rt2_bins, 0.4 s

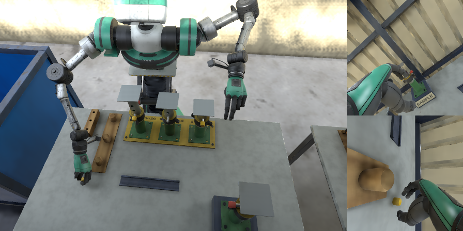R 656 -306 35, 42 -45 -79, 73 69 0, 40, tips 15 19 124, 23 75 125, 7 74 126, -10 41 66, -21 39 60. L 489 365 393, 48 -5 -88, -87 9 -48, 66, tips 15 -6 124, 24 -87 125, 6 -88 125, -10 -40 66, -21 -39 60. Base. Camera 1003 185 1074, -58 -4 -81, -5 100 -1

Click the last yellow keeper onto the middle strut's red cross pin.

0 128 128 118 128 128 128 151 128 129 127 128 127 128 128 127 128 128 128 128 128 128 128 128 128 128 128 128 128 79 128 128 128 128 128 128 128 128 128 128 128 128 128 128 128 128 128 128
